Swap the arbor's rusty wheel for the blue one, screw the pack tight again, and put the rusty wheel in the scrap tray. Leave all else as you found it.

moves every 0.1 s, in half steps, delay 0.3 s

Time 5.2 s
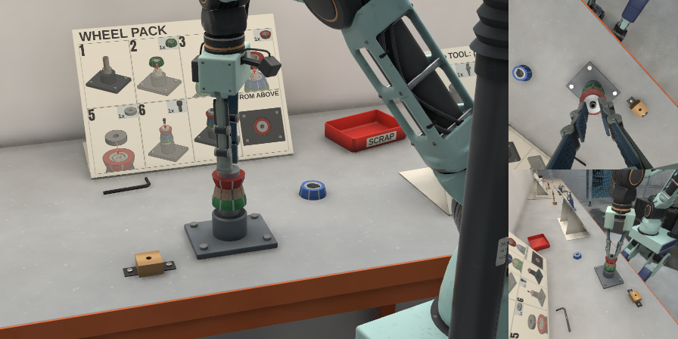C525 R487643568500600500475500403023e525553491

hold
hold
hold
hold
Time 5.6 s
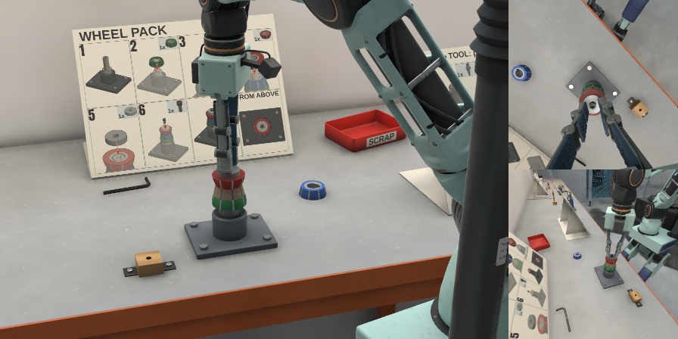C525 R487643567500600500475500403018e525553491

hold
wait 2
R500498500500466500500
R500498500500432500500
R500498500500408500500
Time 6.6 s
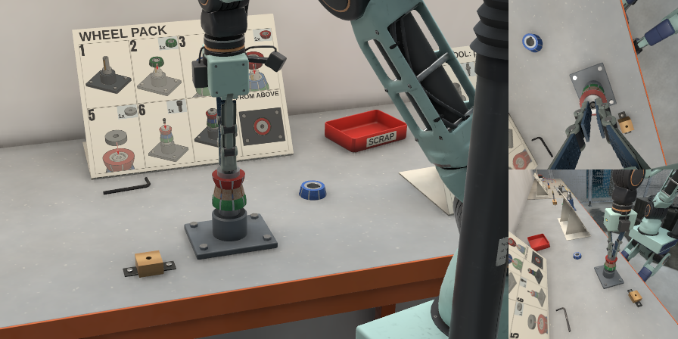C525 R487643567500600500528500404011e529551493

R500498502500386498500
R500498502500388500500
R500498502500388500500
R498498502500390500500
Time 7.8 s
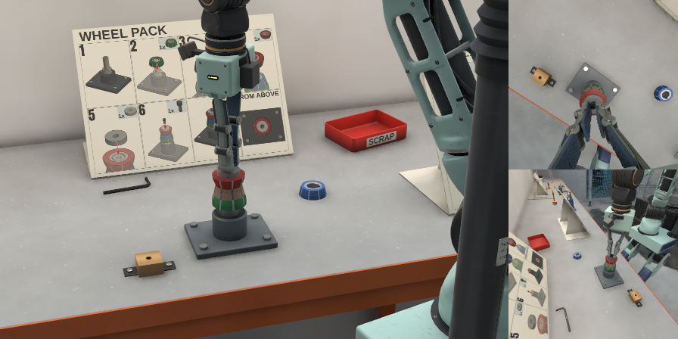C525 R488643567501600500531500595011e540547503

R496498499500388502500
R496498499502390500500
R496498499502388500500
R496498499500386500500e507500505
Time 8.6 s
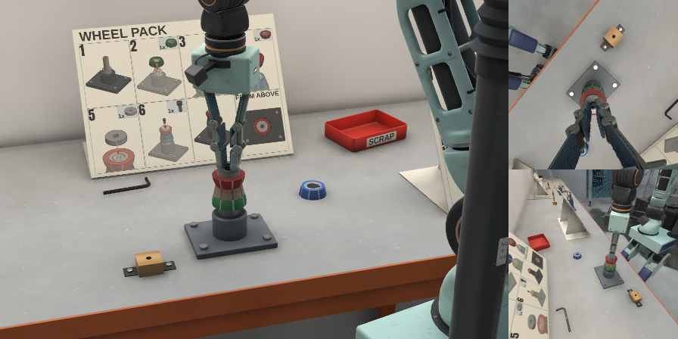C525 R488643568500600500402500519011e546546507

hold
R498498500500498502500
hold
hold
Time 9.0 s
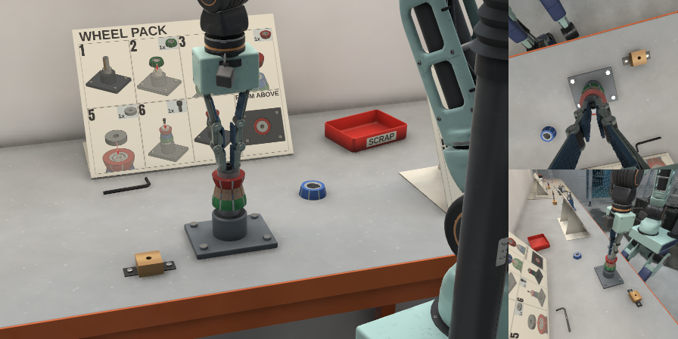C525 R488643568500600500404501471011e547546509

R498498500500500500515
R498498500500500500512
hold
hold
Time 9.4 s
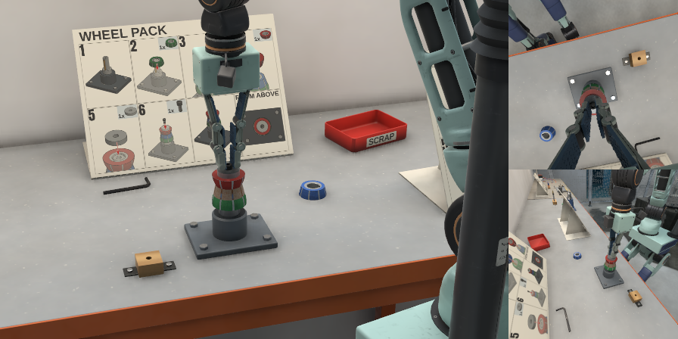C525 R488643568500600500404500471011e547546509

R500502500500506500500
R500502498500534500500
R500500498500564500500
R502500500500588500500
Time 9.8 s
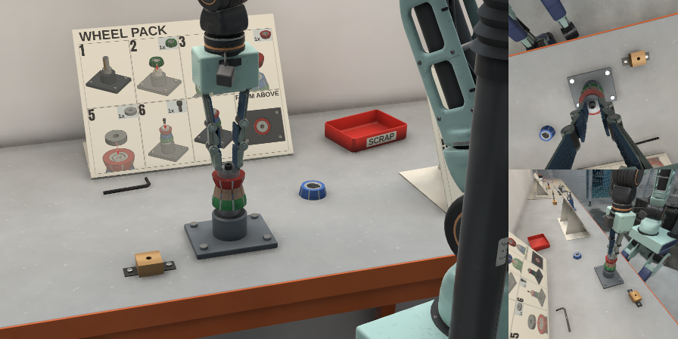C525 R487643568500600500404500471023e547546509

R502500502500604502500
R500500500500612502500
R500500500500612500500e484502485
R500500500500610500500
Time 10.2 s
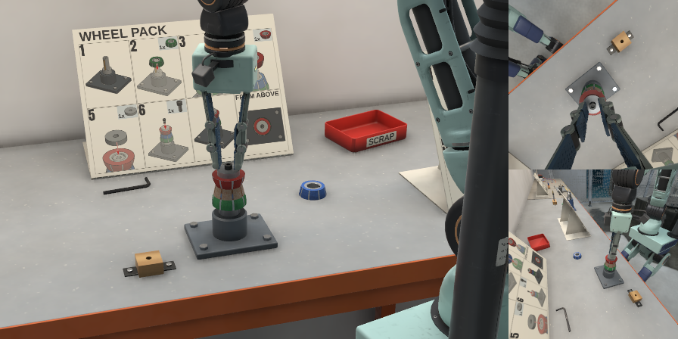C525 R488643568500600500403500523023e546546508

R498500500500612502500
R502500500500614502500
R500500500498612500500
R500500500498610500500
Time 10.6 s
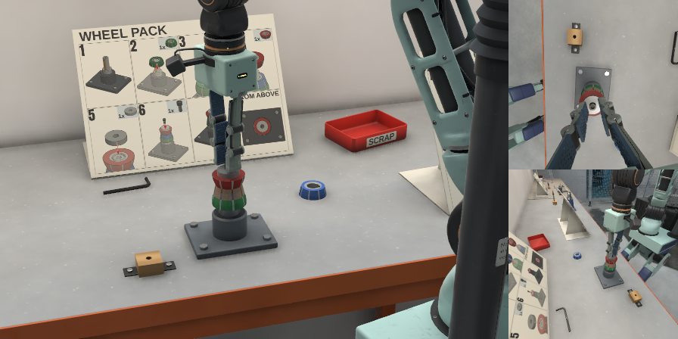C525 R487643568500600500452500588023e544546505

R500502500500610500500
R500500500500612502500e485502483
R500500500500610502500
R500500500500610500500
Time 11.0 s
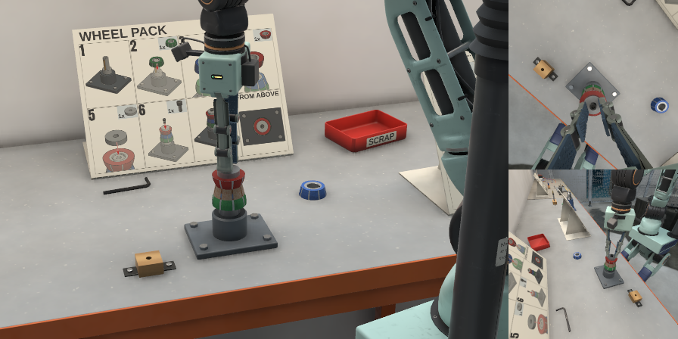C525 R487643568500600500535500594023e541547504

R500500500500612500500
R500500500500614500500
R500500500500614500500
R500500500500612502500e481506482
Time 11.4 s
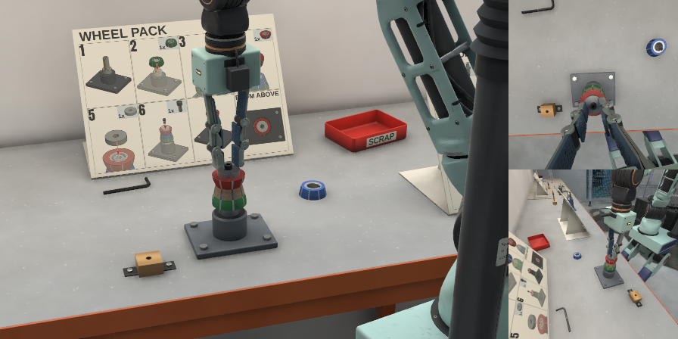C525 R488643568500600500593500537023e538547501

R500500500500610500500
R500500498500608500500
R500500500500610500500
R502500500500612500500
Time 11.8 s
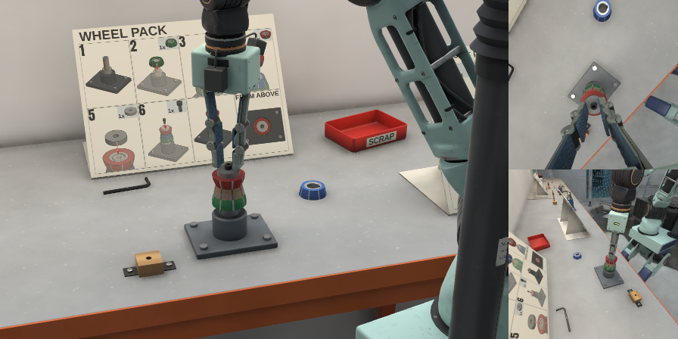C525 R488643568500600500589500453023e534548498

R500502500500610500500
R500500500500596500500e475512481
R500500500500578500477
R498500500502544500500
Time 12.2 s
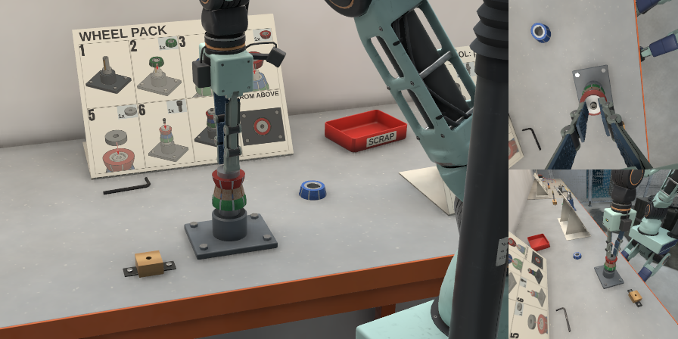C525 R488643568500600500525500403023e530550494

R500500500502516500500
hold
R502500500500494500500
R500500500500466500500
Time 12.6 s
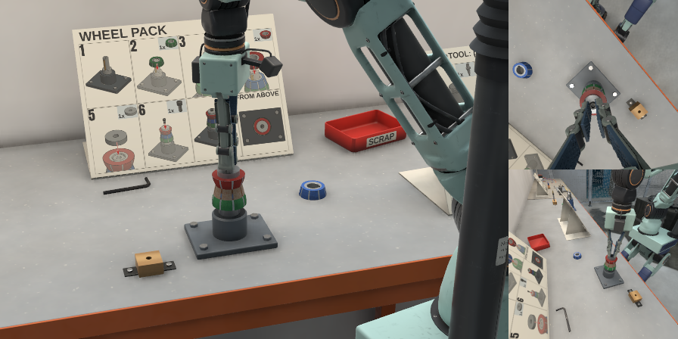C525 R487643568500600500478500403011e526552491

R500500500498436500500
R500500502498410500500
R500500502500396500500
R500500502500392500500
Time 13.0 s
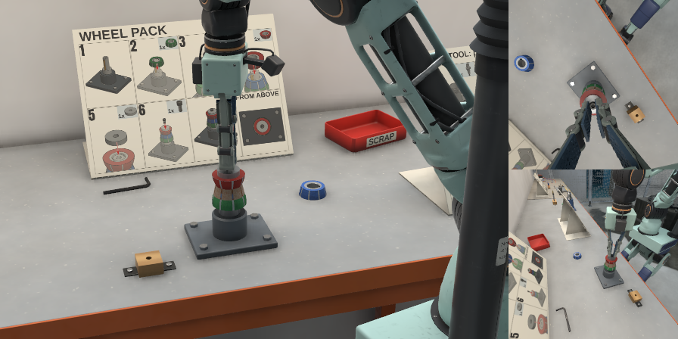C525 R487643568500600500495500400011e527552492

R500500502500390500500e520492514
R500500502500386500500
R500500502500388500500
R500500502500388500500
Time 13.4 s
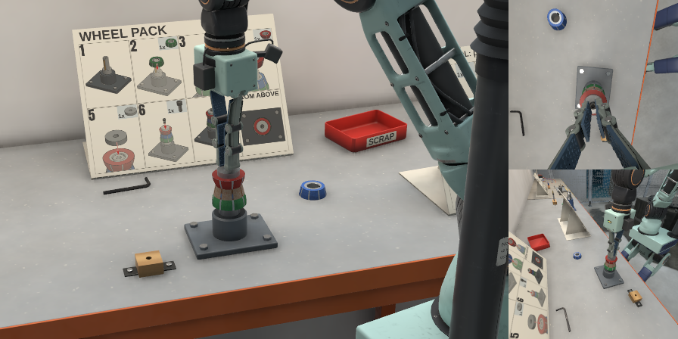C525 R488643567500600500566500425011e532549496

R500500502500388500500
R500500502500390500500
R500500502500388500500
R500500502500388500500e509498508
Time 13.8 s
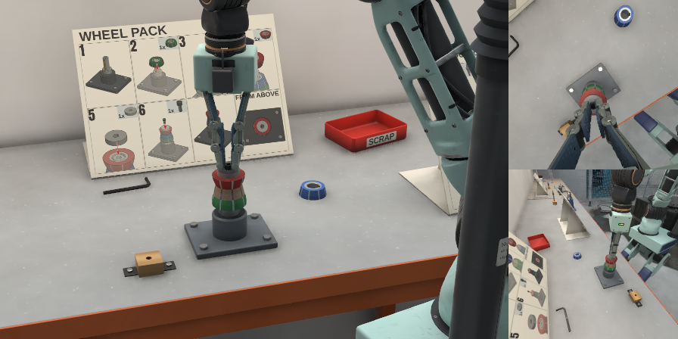C525 R488643567500600500600500501011e536548499

R498500502502388498500
R498500502502388498500
R498500502500390500500
R498500502500390500500
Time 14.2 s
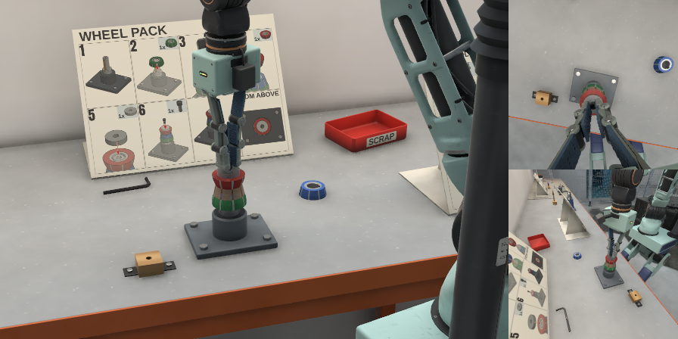C525 R488643567500600500566500575011e539547502

R498498502500388500500
R498498502500388500500
R498498502500388500500
R498498502500388500500
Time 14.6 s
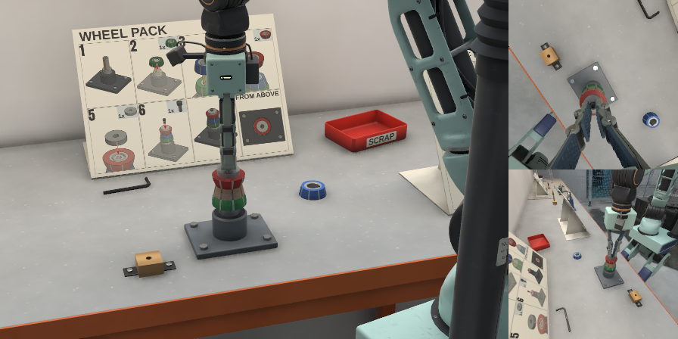C525 R488643568500600500487500599011e542546504

R498498502500388500500
R498498500500390500500e505500505
R498498500500392500500
R498498500502402500500
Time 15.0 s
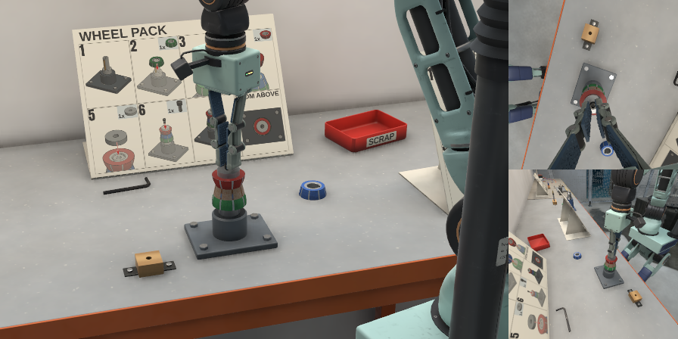C525 R488643568500600500417500556011e545546507

R498498500502420500500
R498500500500454500500
hold
R498500500500498500500
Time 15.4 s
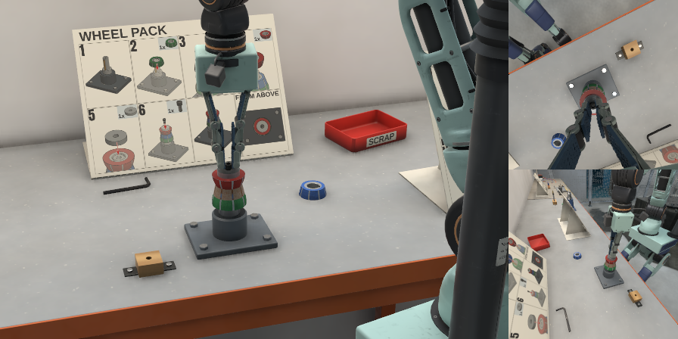C525 R488643568500600500401500484011e547546508

hold
R500500500500500500514
R500500500500502500512
R500500500500502500500
R500500500
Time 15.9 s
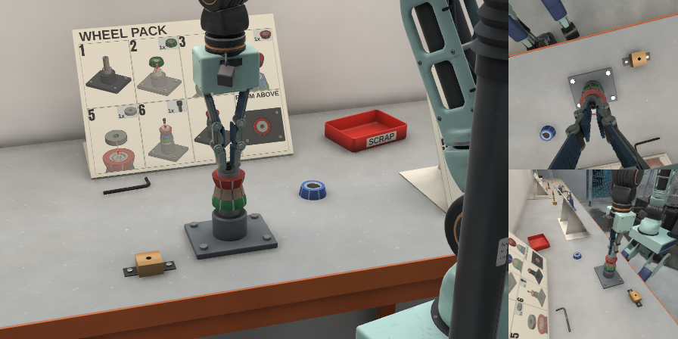C525 R488643568500600500405500470011e547546509

R500500500500506500500
R500500500500534500500
R500500500500564500500
R500500500500590502500
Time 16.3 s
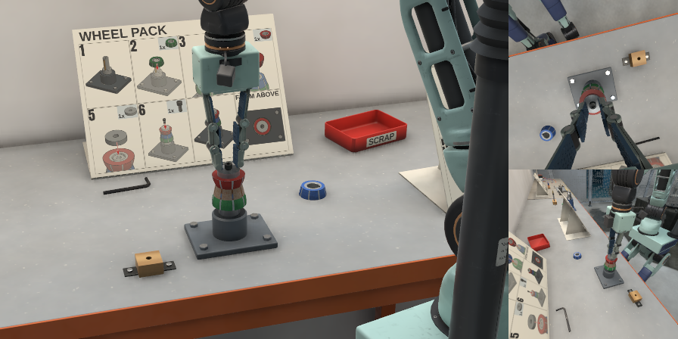C525 R488643568500600500404500471023e547546509

R500500500500604502500
R500500498500610502500
R500500500500612500500e484502487
R500500500498612500500
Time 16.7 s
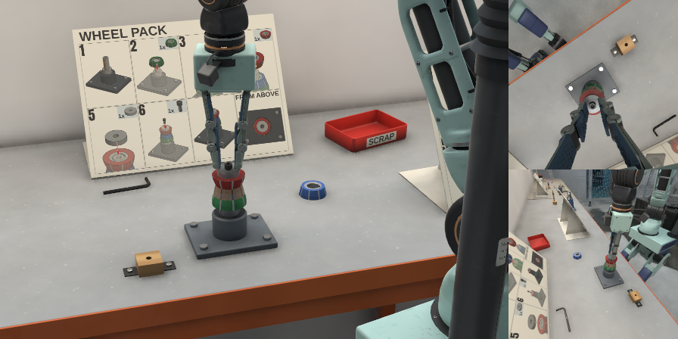C525 R488643568500600500401500513023e546546508

R500500500498614500500
R502500500500612500500
R500500500500612500500
R500502500500610502500
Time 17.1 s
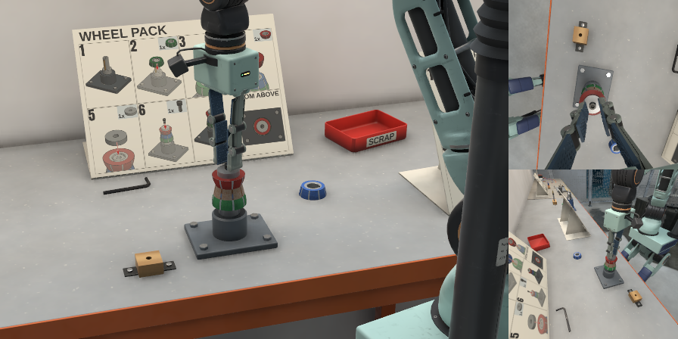C525 R487643568500600500444500583023e544546505

R500502500500610502500
R500500500500612500500e482504485
R498500500500610500500
R498500500500610500500
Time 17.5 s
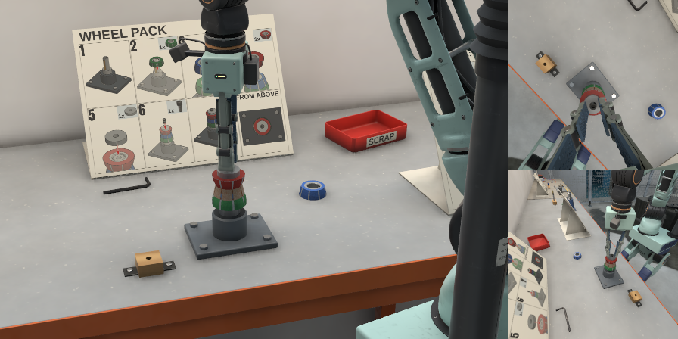C525 R488643568500600500524500597023e542546504

R502500500500614500500
R500500500500610500500
R500500500500610502500
R500500500500610502500e481506482
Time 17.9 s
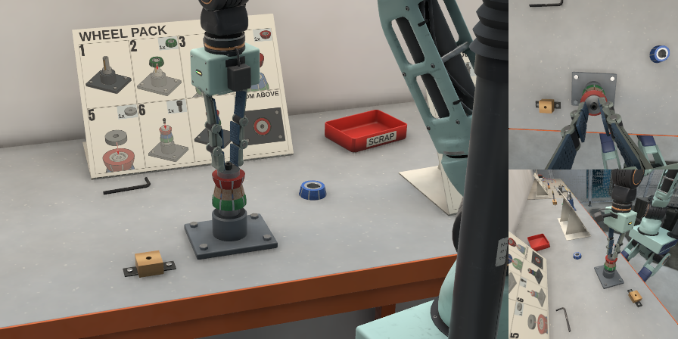C525 R487643568500600500589500545023e538547501

R502500500500612500500
R500500500500612500500
R500500500500610500500
R500500500500612500500
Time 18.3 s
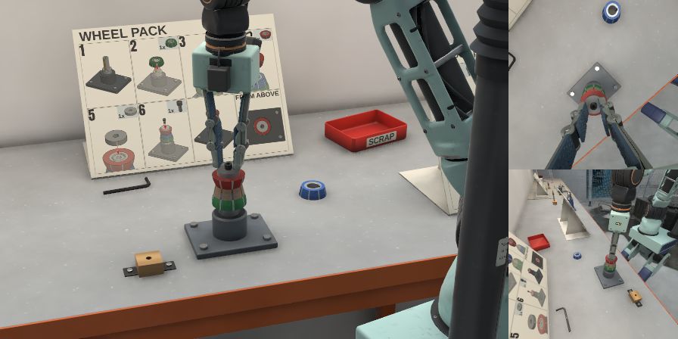C525 R488643568500600500593500464023e535548498

R498500500500608500500e473512479
R500500500500596500500
R500502500500580500477
R500500500500546500500
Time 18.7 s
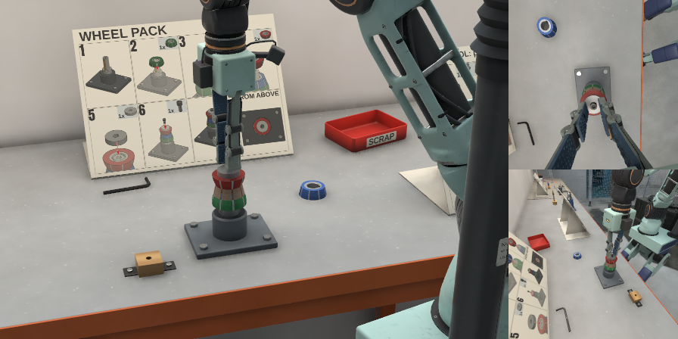C525 R488643568500600500534500406023e530550495

R500500500500516500500
R500500500
hold
hold
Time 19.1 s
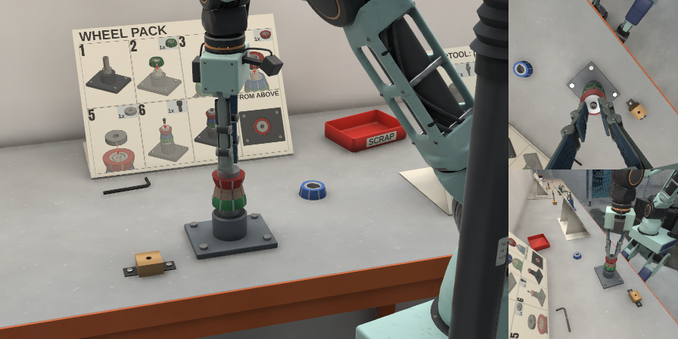C525 R488643568500600500478500402023e526552492

hold
hold
R502500500500494500500
R502500500500468500500
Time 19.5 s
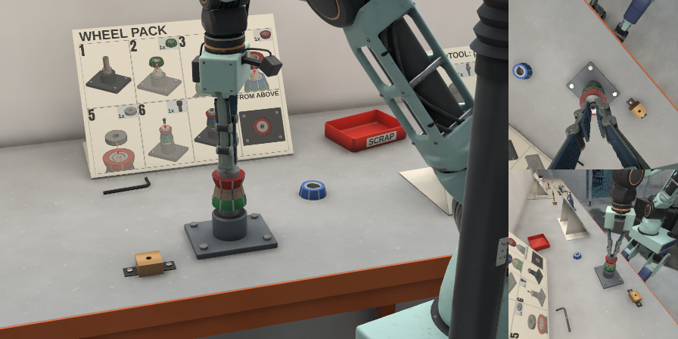C525 R487643568500600500478500403011e526552492

R502500500500436500500
R500500500500410500500
R500500500500396500500
R500500502500392500500
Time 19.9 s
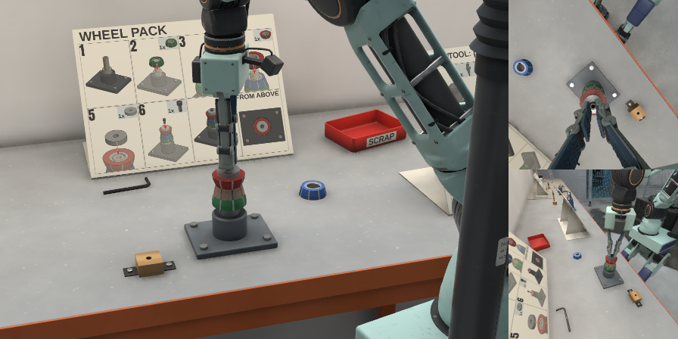C525 R487643568500600500488500401011e527552492

R500500502500390500500e518492513
R500500502500388500500
R500498502500388500500
R500498502500390500500
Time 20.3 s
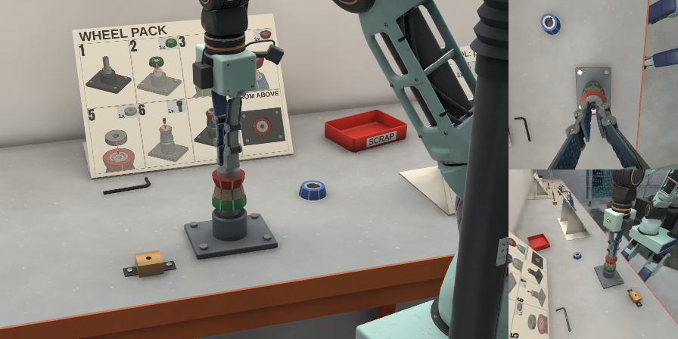C525 R488643567500600500558500419011e532549496

R500498502500390500500
R500498502500390500500
R500498502500388498500
R500498502500390498500
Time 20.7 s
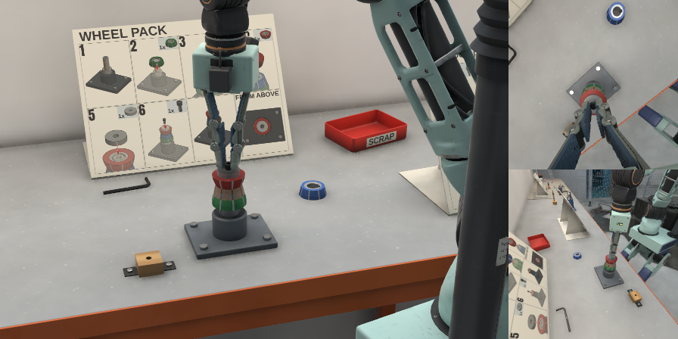C525 R488643567500600500600500491011e536547499

R500498502500388500500e509498508
R500498502500388500500
R498498502502388500500
R498498502502388500500
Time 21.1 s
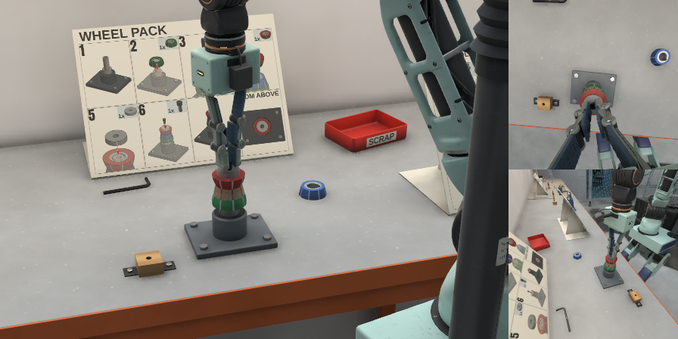C525 R488643567501600500574500567011e540547502

R498498502500390500500
R498498502500390500500
R498498502500388500500
R498498502500390500500
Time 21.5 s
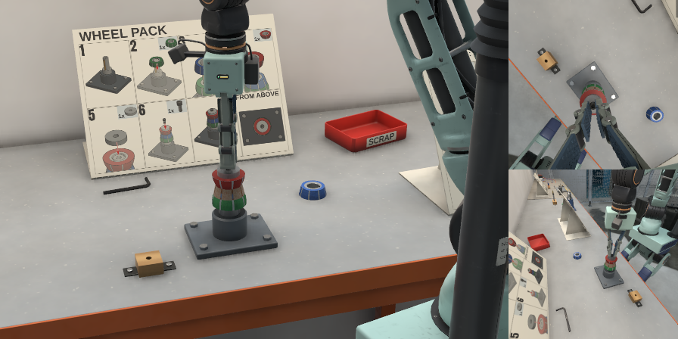C525 R488643568500600500498500600011e542546504

R498498502502388500500
R498498500502388500500e508498503
R498498500500390500500
R498498500500400500500
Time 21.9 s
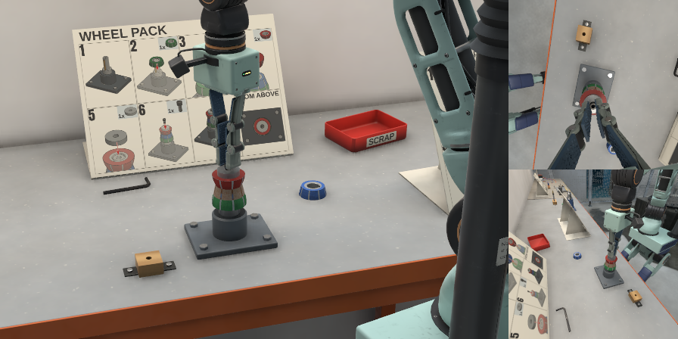C525 R488643568501600500424501565011e545546507

R500498500500422500500
R500498500500454500500
R500500500500484500500
hold
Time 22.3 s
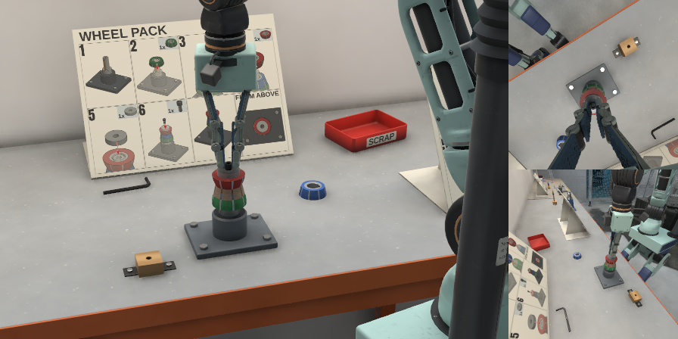C525 R488643568500600500400500491011e547546508

hold
R500500500500500500514
R500500500500500500512
R500500500
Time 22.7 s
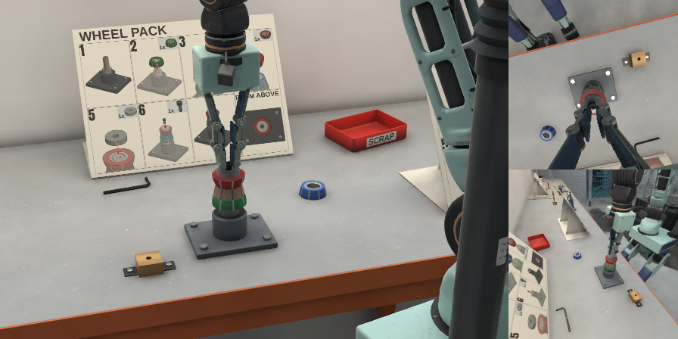C525 R488643568500600500405500470011e547546509

hold
R500500500500518500500
R500500500500550500500
R500500500500580500500
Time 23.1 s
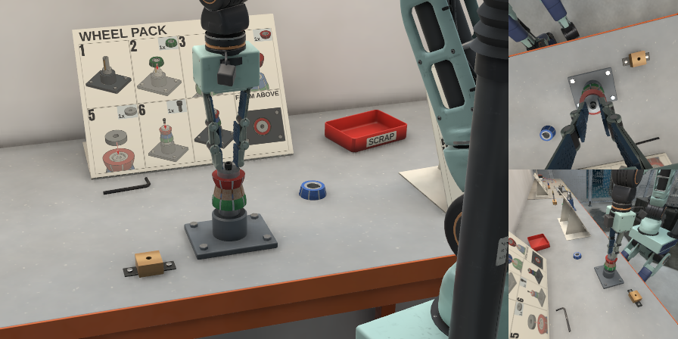C525 R488642568500600500405500470023e547546509

R500500500500598500500
R500500500500608502500
R500500500500610502500
R500500500500612500500e484502485
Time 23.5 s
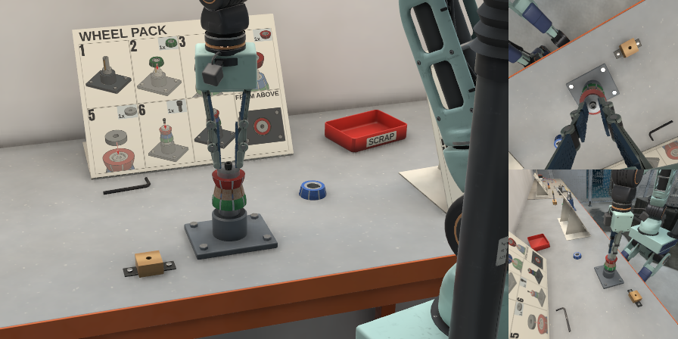C525 R488642568500600500400500504023e547546508

R500500500500612500500
R498500498500610500500
R502500500500612502500
R500500500500612502500
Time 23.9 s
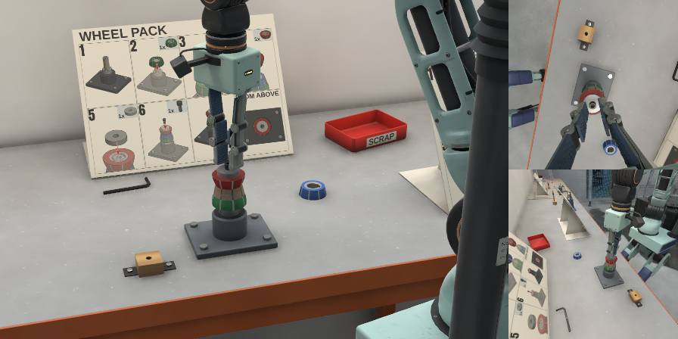C525 R488642568500600500436500577023e544546506

R500500500500610500500
R500502500498612500500
R500502500500610500500e482504487
R500500500500610502500
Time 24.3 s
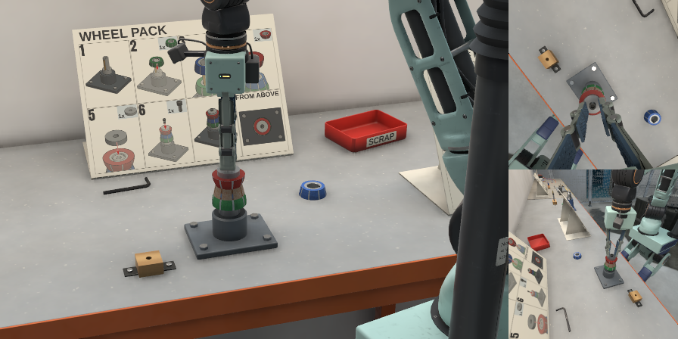C525 R488642568499600500514500599023e542546504

R500498500500610502500
R502500502500610500500
R500500500500612500500
R498500498500610500500e481508482
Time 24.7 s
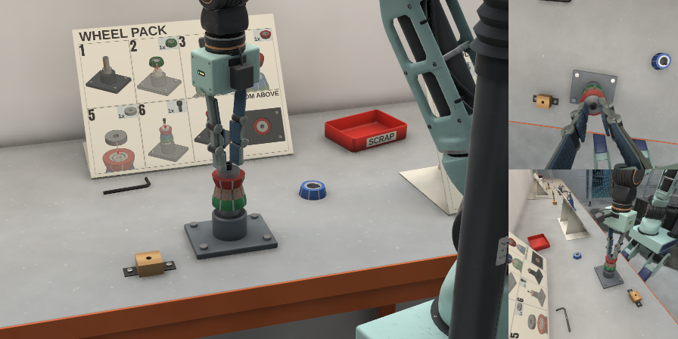C525 R487643567500600500584500555023e539547501

R500500500500612502500
R500500500500610502500
R502500500500612500500
R500500500500612500500e473510481
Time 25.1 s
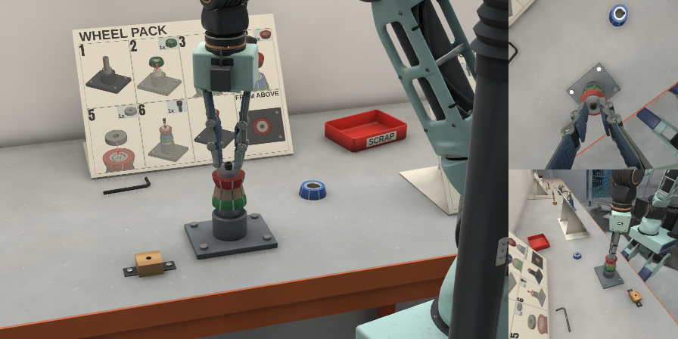C525 R488642568500600500596500473023e536548498

R500500500500612500500
R500502500500602500500
R500502500500588500500
R500500500500564500477
